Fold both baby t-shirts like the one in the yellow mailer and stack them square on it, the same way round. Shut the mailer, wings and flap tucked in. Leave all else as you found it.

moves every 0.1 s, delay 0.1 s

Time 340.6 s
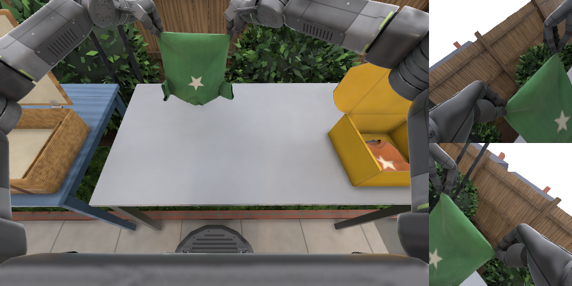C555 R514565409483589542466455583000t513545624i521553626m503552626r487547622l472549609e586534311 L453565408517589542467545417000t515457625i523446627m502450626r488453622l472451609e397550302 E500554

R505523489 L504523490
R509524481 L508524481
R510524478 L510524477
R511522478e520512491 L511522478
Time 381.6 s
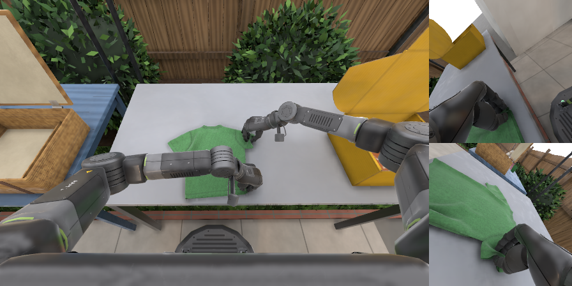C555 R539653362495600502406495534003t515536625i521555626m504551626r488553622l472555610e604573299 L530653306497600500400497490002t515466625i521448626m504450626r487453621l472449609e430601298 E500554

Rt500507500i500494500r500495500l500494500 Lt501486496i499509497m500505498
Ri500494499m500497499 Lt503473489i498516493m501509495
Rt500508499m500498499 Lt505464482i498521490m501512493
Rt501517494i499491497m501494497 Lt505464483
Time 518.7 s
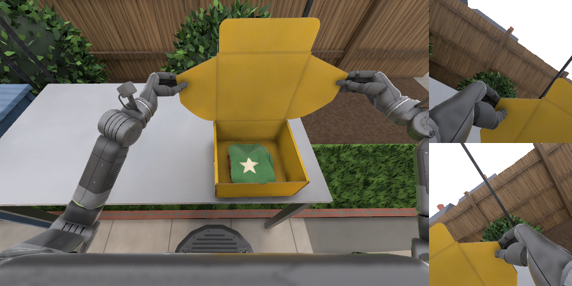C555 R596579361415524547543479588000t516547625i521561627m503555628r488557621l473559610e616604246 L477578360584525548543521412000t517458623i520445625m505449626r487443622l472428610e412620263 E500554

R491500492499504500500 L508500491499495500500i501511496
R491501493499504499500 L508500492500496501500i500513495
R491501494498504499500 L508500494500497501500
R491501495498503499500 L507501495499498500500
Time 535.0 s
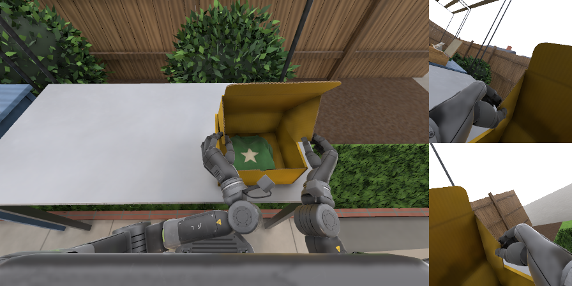C555 R568604325475523594588464532002t517551624i522569628m502566628r488574622l473577610e572618198 L508602326523524594588536469003t518456622i519439626m506436627r488426621l472424610e447627261 E500554

R498512498497499500500 L500512497
R499510499497499499500 L500511498
R498510499 L500510499497500501500
R498508500498499499500 L500508500
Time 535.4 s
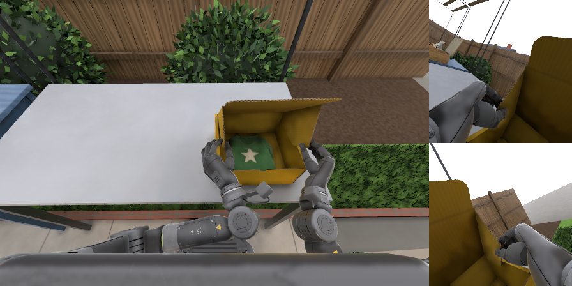C555 R568609323475525593588465533002t517550624i522569628m502566628r488574622l473577610e573616195 L508607324524526594588535468003t518456622i519439626m506436627r488426621l472424610e446628258 E500554

R498507500 L500507500497501500500
R499506501497500499500 L499506500
L499504501
hold
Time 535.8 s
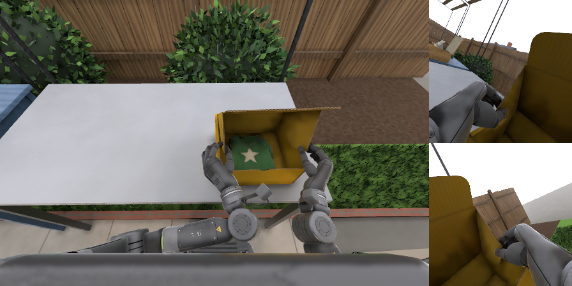C555 R568611322475526593588465534002t517550624i522569628m502566628r488574622l473577610e572616194 L508609323524528593588534467003t518456622i519439626m506436627r488426621l472424610e446628257 E500554

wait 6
R499500501t499510496i500491498m500499500
R500500501t500501500i500499500m500499500
R501500501t500499500i500501500m500501500r500501500l500501500
R502499501t500499500i500501500m500503500r500502500l500502500
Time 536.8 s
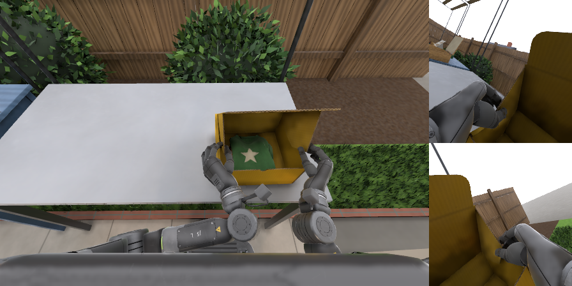C555 R568612322475527593588466534002t517550624i522569628m502565628r488574622l473577610e573616194 L508609323524528593588534467003t518456622i519439626m506436627r488426621l472424610e446628257 E500554

R502498501t499497500i500502500m500504500r500503500l500503500
R503498501t499496499i500502499m500504499r500503500l500504500
R503498501t499487499i499503498m501505498r500507500l500508500
R503498500t499484500i499506498m501506498r500508501l500510499
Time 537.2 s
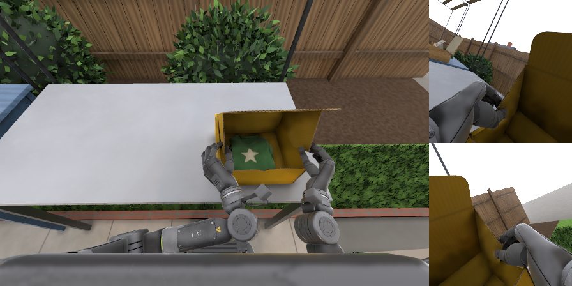C555 R569611322475528593587465534008t517547624i522573628m502569628r487577622l473580610e574615194 L508609323524528593588534467003t518456622i519439626m506436627r488426621l472424610e446628257 E500554

R502498500t499478501i499508497m501508498r500514500l500511498
R502499500m501504499r500509500l500506499
R502499501i500500499m501500499r500504499
R502499501i500496501m501496500r500498500
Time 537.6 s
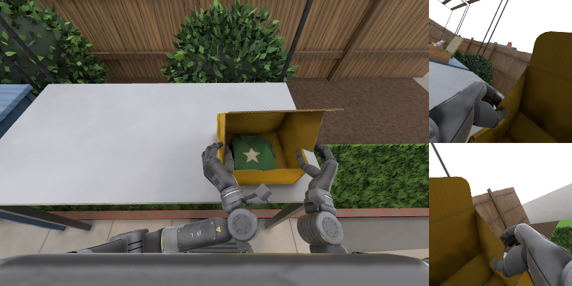C555 R570611322475528593587465534037t515526624i521580625m503576626r487590622l472592608e575615193 L508609323524529593588534467003t518456622i519440626m506436627r488426621l472424610e446628257 E500554

Ri500494501m500495500r500496500l500499500
Ri500494501r500496500l500499500
R499499501i500495500r500496500l499498500
Ri500496500r500496500l499500500
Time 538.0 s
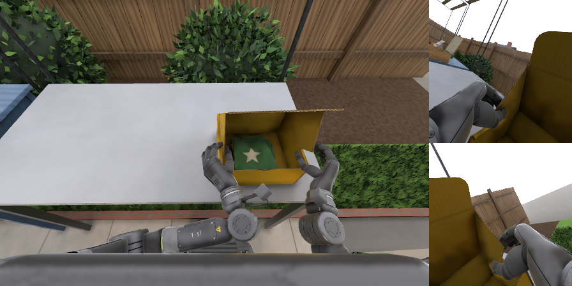C555 R571611322475528593587465534035t515523624i521575625m504571625r487587622l473588609e576614193 L508610323524529593588534467003t518456622i519440626m506436627r488426621l472424610e446628257 E500554

Rr500495500l500497500
Ri500497500r500495500l500495500
R499500502i500497500r500495500l500495500
R499500503i501496500r500496500l499500499e504500502
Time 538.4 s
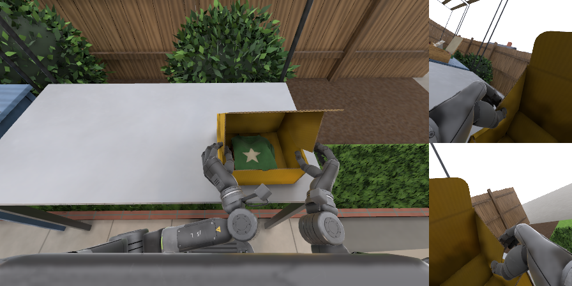C555 R571611322475528593587465534034t515523624i521573626m504571625r487581622l474581611e576614193 L508610323524529593588534467003t518456622i519439626m506436627r488426621l472424610e446629257 E500554

Rr500496500l499499498
Rr500495500l499502498
Ri500498499r500495500l500496498
Rr500496500l498502499
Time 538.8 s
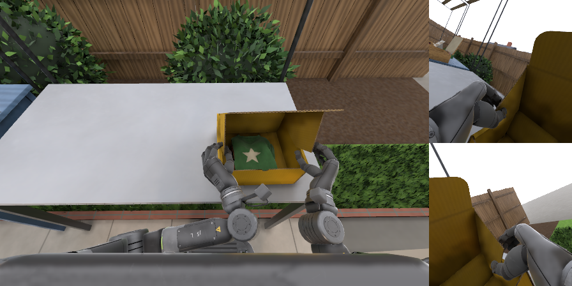C555 R571611322475528593587465534033t515523624i522570626m504571625r488576622l474577611e577615194 L508610323524529593588534467003t518456622i519439626m506436627r488426621l472424610e446629257 E500554

Rl499498499 Lt500491496i500508498
Rl499498499 Lt500499500i500501500
R500499501 L499499501t500501500i500499500m500499500r500499500l500499500
Ri499499500 L499499500t500502500i500499500m500498500r500498500l500498500
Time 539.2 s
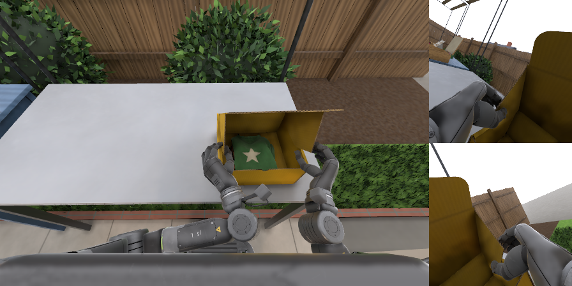C555 R571611322475528593587465534033t515523624i521570625m504571625r488572622l472574609e577615194 L508610323524529593588534467004t518457623i519438627m506436627r488426621l472424610e446629257 E500554

R501499500 L499499500t500502500i500498500m500497500r500497500l500497500
R501499500 L498498500t500503500i500498500m500496500r500496500l500496500
R501499500 L498498500t499511501i500493499m500493499r500492500l500492500
R501499501 L498498500t498517502i501490499m499492499r500490500l500489499
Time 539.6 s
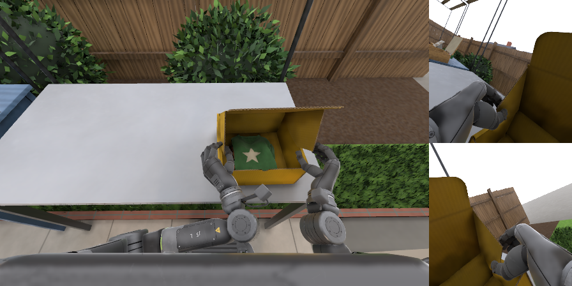C555 R572611322475528593587465534032t515523624i520570625m504571625r488572622l472574609e577614193 L508609322524529593588535466010t518459623i519436627m506432627r488422621l472420610e445629256 E500554

R501499501 L498499500t498516502i502492499m499496499r500493500l500493499
Ri501501500 L498499500t498511501i502497500r500498500l501498500
R500499500 L498499500i501500500m499501500r500502500l501502500
Lm499501500r500504500l500502500
